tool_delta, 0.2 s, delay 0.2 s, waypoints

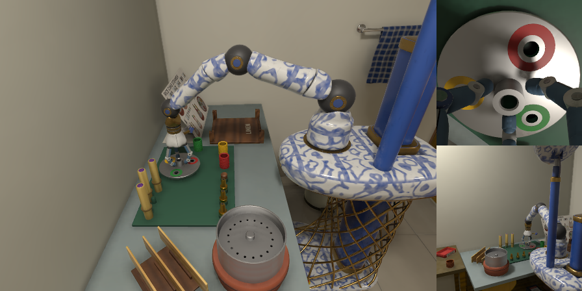R -206 642 896, 0 100 0, 32 0 -95, 43, tips 0 -29 147, 26 15 146, -26 15 146. Camera 692, -3 54 84, 100 5 0

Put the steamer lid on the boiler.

R499500502499499500492t500505500i496498500m504498500
